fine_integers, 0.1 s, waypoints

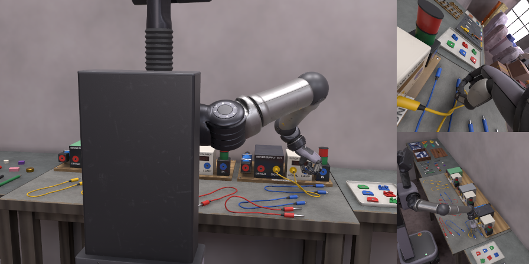R 498 -426 58, 17 0 -98, -27 -96 -5, 0, tips 15 33 90, 16 41 91, 6 38 52, -8 36 46. Base. Camera -902 -234 469, 97 14 -19, 14 -99 1
49810,-42613,5801,-30755,4358,-2699,0,1458,3335,9032,1627,4120,9108,578,3798,5181,-834,3645,4616,0,0,0

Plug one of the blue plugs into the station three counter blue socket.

52358,-42976,4433,-31101,3163,-2744,8,1465,3447,8926,1641,4114,9002,578,3696,5504,-834,3517,4923,-33,10,-6
